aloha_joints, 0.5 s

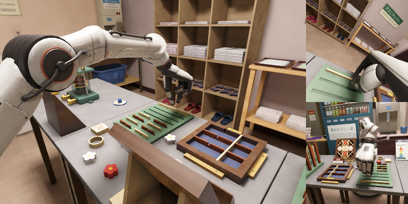R joints -14 45 53 -36 57 19, 869 163 75, 1 -2 -100, 98 -19 1, 1, tips 21 50 176, 22 84 178, 9 61 105, -14 57 94, -30 55 85. Torso joints 303. Base. Camera 237 -324 416, 64 65 -40, 71 -71 -2
[-0.250, 0.790, 0.923, -0.636, 0.996, 0.335, 0.01, 0.021, 0.050, 0.176, 0.022, 0.084, 0.178, 0.009, 0.061, 0.105, -0.014, 0.057, 0.094, -0.030, 0.055, 0.085, 0.303, 0.000, 0.000, 0.000]

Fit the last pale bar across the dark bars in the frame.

[-0.254, 0.831, 0.899, -0.538, 0.938, 0.227, 0.01, 0.021, 0.051, 0.176, 0.022, 0.084, 0.178, 0.009, 0.061, 0.105, -0.014, 0.057, 0.093, -0.029, 0.055, 0.084, 0.303, 0.000, 0.000, 0.000]
